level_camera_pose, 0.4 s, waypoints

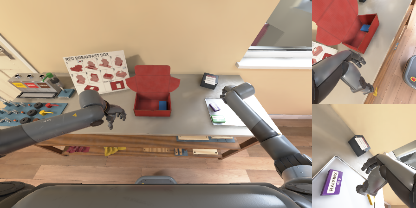R 488 574 504, 26 96 5, 15 -9 98, 48, tips 17 14 124, 26 79 125, 6 79 125, -15 79 121. L -215 539 293, -15 95 -26, -46 -31 -83, 69, tips 17 -4 124, 27 -90 125, 6 -90 125, -16 -90 121. Base. Head 0 52. Camera 668, 0 79 62, 100 0 0
R622643376526596505515491598048t500500500i500500500m500500500r500500500 L446635323485595474454469417069t500500500i500500500m500500500r500500500 B500500500 E500500

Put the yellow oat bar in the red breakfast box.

R647646377522597494556493583048t500501500m500499500
